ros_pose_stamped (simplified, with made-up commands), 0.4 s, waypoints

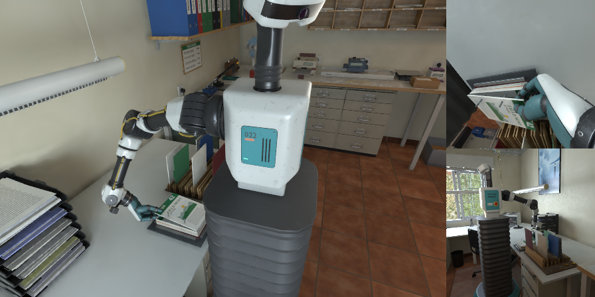R -60 -460 73, -49 84 -21, 16 -15 -98, 2, tips 15 36 124, 21 53 125, 5 52 124, -12 51 122, -26 56 108. Base. Camera 582 98 864, -80 -30 -51, -33 94 -4
pose: {position: {x: -0.0600, y: -0.4603, z: 0.0734}, orientation: {x: -0.744, y: -0.227, z: 0.146, w: 0.611}}
gripper: {position: 0.0021}
thumb: {thumb_x: 0.0151, thumb_y: 0.0355, thumb_z: 0.1241}
index: {index_x: 0.0205, index_y: 0.0535, index_z: 0.1247}
middle: {middle_x: 0.0051, middle_y: 0.0518, middle_z: 0.1240}
ring: {ring_x: -0.0125, ring_y: 0.0509, ring_z: 0.1219}
little: {little_x: -0.0263, little_y: 0.0559, little_z: 0.1081}
base: {forward: 0.0000, left: 0.0000, turn_left: 0.000}

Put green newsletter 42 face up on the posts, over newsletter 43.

pose: {position: {x: -0.0550, y: -0.4929, z: 0.0788}, orientation: {x: -0.748, y: -0.242, z: 0.140, w: 0.602}}
gripper: {position: 0.0142}
thumb: {thumb_x: 0.0141, thumb_y: 0.0315, thumb_z: 0.1241}
index: {index_x: 0.0205, index_y: 0.0605, index_z: 0.1247}
middle: {middle_x: 0.0041, middle_y: 0.0611, middle_z: 0.1253}
ring: {ring_x: -0.0126, ring_y: 0.0622, ring_z: 0.1219}
little: {little_x: -0.0273, little_y: 0.0628, little_z: 0.1091}
